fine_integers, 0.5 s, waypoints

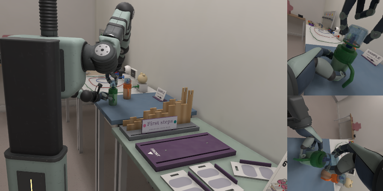R 570 -164 145, 31 -22 -92, 57 83 -1, 37, tips 13 13 105, 20 63 105, 5 63 105, -8 36 47. L 567 -160 45, 37 -86 -34, -92 -39 0, 47, tips 12 -9 104, 19 -69 105, 5 -69 105, -9 -36 47. Base. Camera -948 -432 516, 96 5 -28, 7 -100 5
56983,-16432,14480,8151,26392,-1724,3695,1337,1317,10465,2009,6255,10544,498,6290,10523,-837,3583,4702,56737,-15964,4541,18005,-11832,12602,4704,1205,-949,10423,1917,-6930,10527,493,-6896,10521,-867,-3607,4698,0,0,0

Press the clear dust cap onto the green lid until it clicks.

57078,-16089,13986,8013,26970,-3074,2168,1555,3622,9961,1896,5220,10348,477,5259,10213,-835,3587,4694,56743,-15982,4547,17997,-11818,12602,3184,1422,-3942,9729,1827,-5521,10331,506,-5308,10126,-864,-3564,4731,0,-4,-3
